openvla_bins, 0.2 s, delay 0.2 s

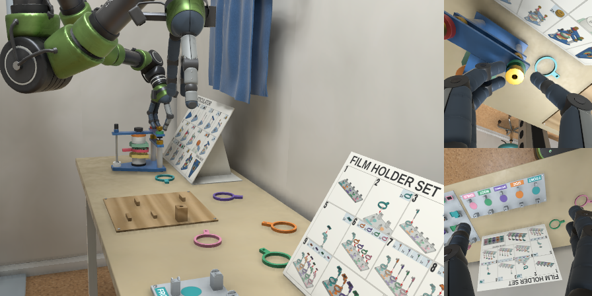R -59 -87 753, -3 97 22, -22 -22 95, 126, tips 0 -75 146, 12 74 147, -12 74 147. L -228 -84 1781, -6 97 23, 73 20 -65, 33, tips 0 25 145, 12 -24 147, -12 -24 147. Base. Camera 481, 3 -98 -22

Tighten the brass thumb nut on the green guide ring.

128 128 128 128 128 128 255 128 128 128 128 128 128 128 128 128 128 128 129 131 48 110 66 128 128 128 128 128 128 128 128 128 128 128 128
